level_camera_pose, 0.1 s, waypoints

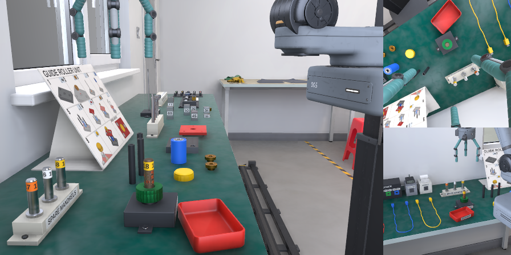R -138 8 634, 0 100 0, 21 0 -98, 128. Base. Camera 1082, 0 21 98, 100 0 0
R466502408500600500521500402128 B500500500

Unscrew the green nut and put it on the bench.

R470502407500600500483500402088
